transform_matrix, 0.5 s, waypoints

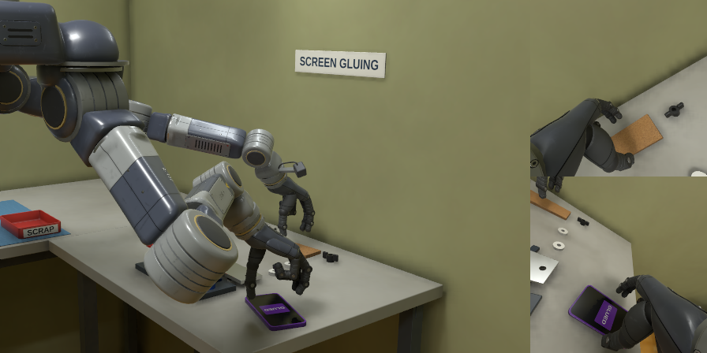R 422 -248 48, 1 0 -100, 96 -29 1, 77, tips 15 0 125, 24 92 125, 6 92 126, -10 40 66, -21 39 60. L 696 14 54, 0 -1 -100, -99 -14 0, 63, tips 15 -8 124, 24 -86 125, 7 -86 125, -10 -40 66, -21 -39 59. Base. Camera -307 -1133 500, 61 77 -20, 79 -62 2
right matrix: 0.289 0.957 0.010 0.422 0.957 -0.290 0.004 -0.248 0.007 0.008 -1.000 0.048; gripper: 0.077; thumb: 0.015 0.000 0.125; index: 0.024 0.092 0.125; middle: 0.006 0.092 0.126; ring: -0.010 0.040 0.066; little: -0.021 0.039 0.060
left matrix: 0.143 -0.990 -0.002 0.696 -0.990 -0.143 -0.011 0.014 0.010 0.003 -1.000 0.054; gripper: 0.063; thumb: 0.015 -0.008 0.124; index: 0.024 -0.086 0.125; middle: 0.007 -0.086 0.125; ring: -0.010 -0.040 0.066; little: -0.021 -0.039 0.059
base: 0.000 0.000 0.000

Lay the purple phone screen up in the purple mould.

right matrix: 0.292 0.956 0.011 0.422 0.956 -0.292 -0.002 -0.247 0.001 0.011 -1.000 0.039; index: 0.024 0.093 0.125; middle: 0.006 0.093 0.126; ring: -0.010 0.040 0.065
left matrix: 0.149 -0.989 0.009 0.697 -0.989 -0.149 0.002 0.016 -0.001 -0.009 -1.000 0.038; little: -0.021 -0.040 0.060
